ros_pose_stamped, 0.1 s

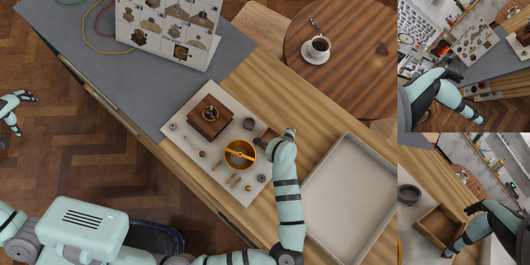R 617 -477 89, 0 0 -100, 88 -47 0, 81, tips 13 -10 103, 18 89 104, 3 90 105. L 445 246 372, 0 0 -100, -100 0 0, 81, tips 13 10 103, 18 -89 104, 3 -90 105. Base. Camera 281 -251 1073, 30 6 -95, 22 -98 0
right_pose: {position: {x: 0.6167, y: -0.4770, z: 0.0890}, orientation: {x: -0.858, y: -0.513, z: 0.001, w: 0.001}}
right_gripper: {position: 0.0806}
right_thumb: {thumb_x: 0.0126, thumb_y: -0.0103, thumb_z: 0.1033}
right_index: {index_x: 0.0178, index_y: 0.0890, index_z: 0.1043}
right_middle: {middle_x: 0.0034, middle_y: 0.0895, middle_z: 0.1053}
left_pose: {position: {x: 0.4447, y: 0.2458, z: 0.3716}, orientation: {x: 0.707, y: -0.707, z: 0.000, w: 0.001}}
left_gripper: {position: 0.0806}
left_thumb: {thumb_x: 0.0127, thumb_y: 0.0103, thumb_z: 0.1033}
left_index: {index_x: 0.0178, index_y: -0.0890, index_z: 0.1043}
left_middle: {middle_x: 0.0034, middle_y: -0.0895, middle_z: 0.1053}
base: {forward: 0.0000, left: 0.0000, turn_left: 0.000}

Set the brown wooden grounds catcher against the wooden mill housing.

right_pose: {position: {x: 0.6175, y: -0.4763, z: 0.0711}, orientation: {x: -0.857, y: -0.516, z: -0.002, w: 0.001}}
right_thumb: {thumb_x: 0.0126, thumb_y: -0.0102, thumb_z: 0.1033}
left_pose: {position: {x: 0.4451, y: 0.2454, z: 0.3715}, orientation: {x: 0.707, y: -0.707, z: 0.000, w: 0.001}}
